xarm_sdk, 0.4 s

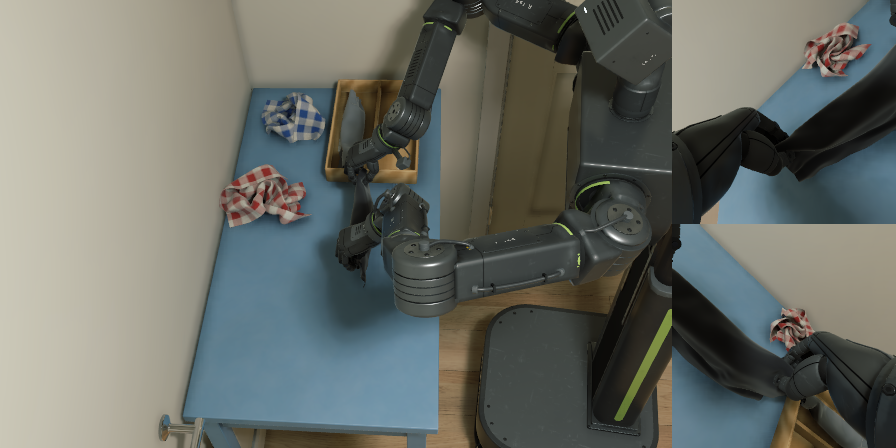R 526 -80 879, -1 0 -100, 99 12 -1, 0, tips 14 36 102, 18 48 105, 3 50 105, -11 45 102, -23 46 92. L 504 115 880, 0 0 -100, -99 -11 0, 0, tips 14 -37 102, 18 -50 105, 4 -49 105, -11 -45 102, -23 -46 92. Base. Camera 271 971 2154, 18 -58 -79, -98 -20 -8
right.set_servo_cartesian([525.5, -80.4, 878.9, -179.7, -0.2, 96.6])
right.set_gripper_position(0)
right.move_thumb(13.8, 36.4, 101.9)
right.move_index(17.8, 48.5, 104.9)
right.move_middle(3.4, 49.7, 104.7)
right.move_ring(-10.9, 44.8, 102.0)
right.move_little(-23.2, 46.4, 92.2)
left.set_servo_cartesian([503.8, 114.8, 879.6, 179.8, 0.0, -83.4])
left.set_gripper_position(0)
left.move_thumb(14.2, -37.0, 101.9)
left.move_index(18.3, -49.8, 105.1)
left.move_middle(3.6, -48.9, 104.8)
left.move_ring(-10.9, -44.7, 102.2)
left.move_little(-22.8, -46.3, 92.2)
base.move(0.0, 0.0, 0.0)

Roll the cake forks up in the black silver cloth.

right.set_servo_cartesian([560.5, -65.8, 887.2, -179.9, -0.2, 96.7])
right.move_thumb(14.8, 48.7, 96.5)
right.move_index(16.8, 38.5, 100.9)
right.move_middle(3.7, 45.0, 102.7)
right.move_ring(-10.8, 45.0, 102.2)
right.move_little(-23.1, 46.7, 92.2)
left.set_servo_cartesian([538.4, 128.9, 887.4, 180.0, 0.0, -83.4])
left.move_thumb(15.2, -50.1, 95.8)
left.move_index(17.3, -38.8, 101.0)
left.move_middle(3.7, -44.2, 102.8)
left.move_ring(-10.9, -45.5, 102.2)
left.move_little(-22.6, -46.3, 92.2)
